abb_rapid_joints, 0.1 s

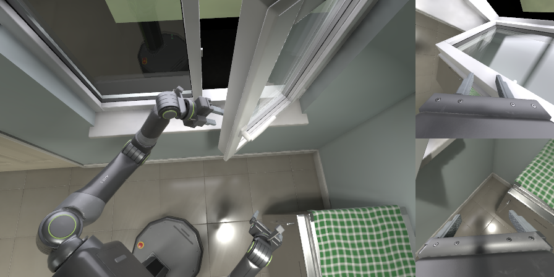R joints 12 9 117 6 -93 7, 540 -253 1073, 57 0 -82, 0 -100 0, 110. L joints 53 20 96 47 -97 -88, 674 150 1336, 56 -51 -65, 62 -26 74, 51. Torso joints 915. Camera 399 -37 2101, 24 20 -95, 66 -75 0
T_ROB_R: MoveAbsJ [12.3,8.7,116.7,6.5,-93.4,6.5], vmax, fine, tool0;
T_ROB_R: g_MoveTo 110.0;
T_ROB_L: MoveAbsJ [53.0,20.0,95.9,47.3,-97.5,-87.9], vmax, fine, tool0;
T_ROB_L: g_MoveTo 50.6;
Set_torso [915.3];

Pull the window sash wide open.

T_ROB_R: MoveAbsJ [12.3,8.9,116.7,6.7,-93.4,6.6], vmax, fine, tool0;
T_ROB_L: MoveAbsJ [54.1,14.5,96.4,44.9,-100.1,-88.8], vmax, fine, tool0;
T_ROB_L: g_MoveTo 50.4;
